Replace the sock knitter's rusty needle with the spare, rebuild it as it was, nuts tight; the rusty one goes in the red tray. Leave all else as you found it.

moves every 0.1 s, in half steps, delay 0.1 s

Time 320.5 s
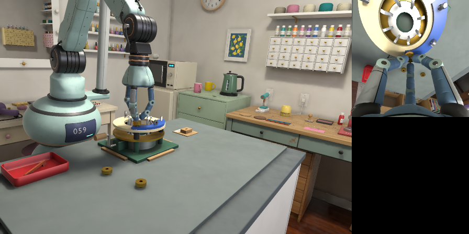C514 R473547433500600500584500445010t500487647i511506647m488507647e421438485

R500500500500392500500
R500500500499392502500
R500500500499388502500
R500500500500388500500
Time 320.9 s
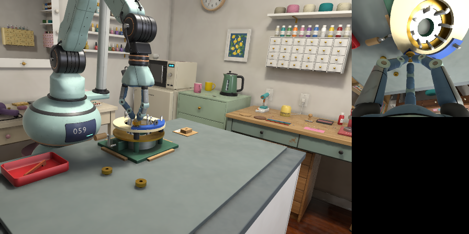C514 R473547433500600500597500524010t500487647i511506647m488507647e421438485

R500500500500390500500
R500500500498390499500
R500500500498398499500
R500500500500434500500
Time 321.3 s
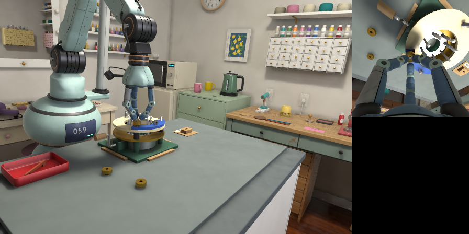C514 R473547433500600500549500587010t500487647i511506647m488507647e421438485

R500500500500476500500
R500500500500496500500
hold
R500502500
R500510500
